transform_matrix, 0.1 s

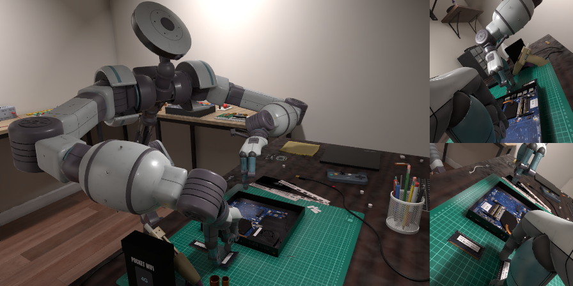R 781 -223 774, -2 1 -100, -36 93 1, 23, tips 22 28 153, 22 86 154, 9 56 79. L 631 9 832, 25 -32 -91, -57 71 -41, 0, tips 29 -55 100, 26 -59 153, 8 -54 93. Base. Camera 1281 -628 1273, -75 59 -31, 62 78 -3
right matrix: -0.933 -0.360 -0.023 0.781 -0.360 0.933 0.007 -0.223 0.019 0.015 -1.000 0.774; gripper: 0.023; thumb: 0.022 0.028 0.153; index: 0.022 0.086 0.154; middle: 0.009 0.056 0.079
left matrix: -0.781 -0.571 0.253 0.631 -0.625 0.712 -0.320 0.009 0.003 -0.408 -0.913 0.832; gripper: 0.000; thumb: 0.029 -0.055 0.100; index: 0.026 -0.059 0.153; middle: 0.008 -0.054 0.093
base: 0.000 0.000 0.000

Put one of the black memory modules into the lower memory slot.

right matrix: -0.933 -0.360 -0.023 0.781 -0.360 0.933 0.005 -0.223 0.019 0.013 -1.000 0.788; gripper: 0.007; thumb: 0.022 0.037 0.151; index: 0.023 0.077 0.152
left thumb: 0.029 -0.055 0.099; index: 0.026 -0.058 0.154; middle: 0.008 -0.054 0.094
